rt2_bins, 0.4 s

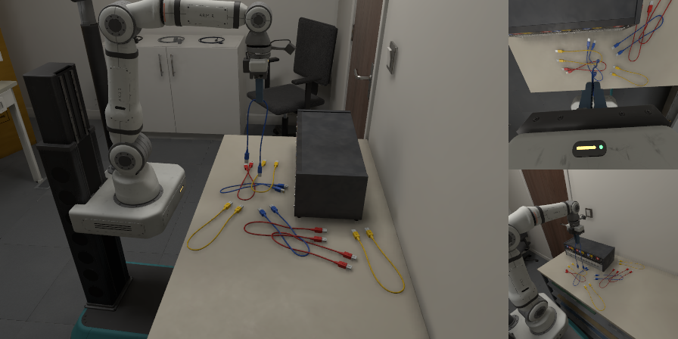R 473 45 326, 0 1 -100, 7 -100 -1, 3. Base. Camera 629 -1067 745, -13 85 -51, 99 15 -1

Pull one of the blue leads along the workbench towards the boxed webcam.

0 128 128 128 128 128 128 255 128 128 128
